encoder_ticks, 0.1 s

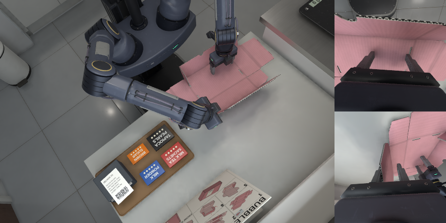R joints 11 56 34 69 -19 63 -58, 574 -43 109, -7 50 -86, -98 15 16, 38. L joints -13 37 -6 116 -30 33 27, 403 151 15, 0 0 -100, 13 99 0, 89. Torso joints 479. Base. Camera 821 -306 1051, -37 12 -92, 61 78 -14
2168,2683,2437,2836,1832,2769,1384,38,1896,2472,1976,3369,1705,2426,2358,89,479,0,0,2048

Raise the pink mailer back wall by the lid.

2193,2726,2468,2793,1864,2797,1331,29,1901,2488,1972,3369,1703,2408,2362,90,478,0,0,2048
